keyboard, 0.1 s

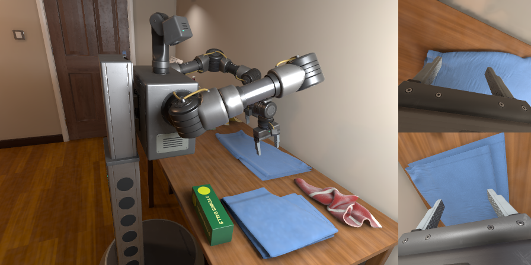R 350 491 958, 26 96 9, -90 27 -35, 89. L 348 489 1252, 22 97 14, 54 0 -84, 89. Base. Camera 1353, 2 41 91, 100 -6 0

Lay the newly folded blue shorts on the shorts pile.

R> a7 k1 q4 l1 L> d1 s2
